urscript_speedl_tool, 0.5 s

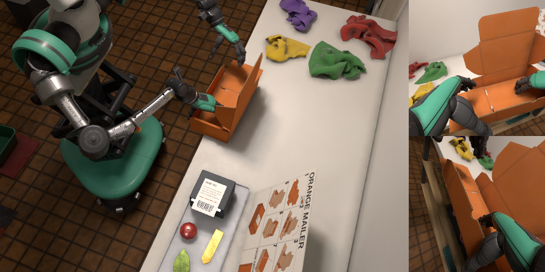R 4 1254 892, -3 100 -6, 97 4 23, 96, tips 15 -13 123, 21 106 124, 4 107 125, -12 107 122, -28 104 102. L 85 1155 1081, -11 88 -46, -94 6 34, 96, tips 15 12 123, 21 -105 124, 4 -106 125, -12 -107 122, -28 -104 102. Base. Camera 2073, 0 84 54, 100 0 0

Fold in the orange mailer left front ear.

speedl(in_tool([0.000, 0.000, 0.000, 0.00, 0.00, 0.00]), a=5) # right
rq_move(0) # right
set_thumb([0.000, 0.000, 0.000]) # right
set_index([0.000, 0.000, 0.000]) # right
set_middle([0.000, 0.000, 0.000]) # right
set_ring([0.000, 0.000, 0.000]) # right
set_little([0.000, 0.000, 0.000]) # right
speedl(in_tool([-0.048, 0.003, 0.060, -0.06, 0.03, 0.10]), a=5) # left
rq_move(32) # left
set_thumb([-0.001, -0.019, 0.002]) # left
set_index([0.000, 0.019, 0.002]) # left
set_middle([0.000, 0.021, 0.000]) # left
set_ring([0.000, 0.023, 0.000]) # left
set_little([0.000, 0.016, 0.008]) # left
set_base([0.000, 0.000, 0.000])
